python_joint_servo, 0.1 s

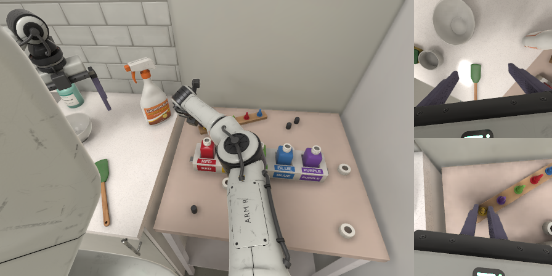R joints 88 -2 -107 38 -103 64 -116, 717 -75 895, 45 -13 -88, -28 -96 0, 24. L joints 110 38 -92 73 -78 104 -104, 537 261 1098, 0 0 -100, 64 -77 0, 128. Torso joints 370. Base. Camera 98 -192 1538, 64 12 -76, 12 -99 -6
right.servo_j([1.543, -0.039, -1.875, 0.659, -1.795, 1.112, -2.026])
right.gripper.move(0.024)
left.servo_j([1.916, 0.665, -1.611, 1.277, -1.360, 1.815, -1.810])
left.gripper.move(0.128)
torso.move(0.370)
base.move(0.000, 0.000, 0.000)

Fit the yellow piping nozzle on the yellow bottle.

right.gripper.move(0.011)
